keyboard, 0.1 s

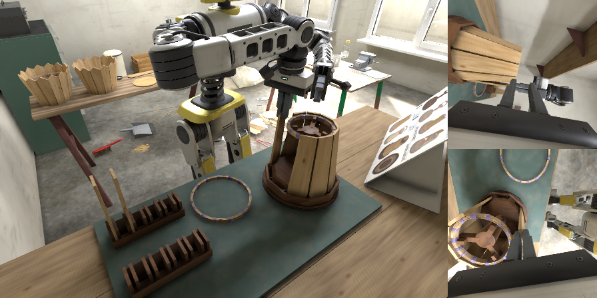R 155 347 633, -3 100 2, -78 -3 62, 5. L 278 335 731, -35 0 -94, 0 -100 0, 26. Base. Camera 568, -1 59 81, 100 1 0

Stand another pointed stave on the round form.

R> f1 z10
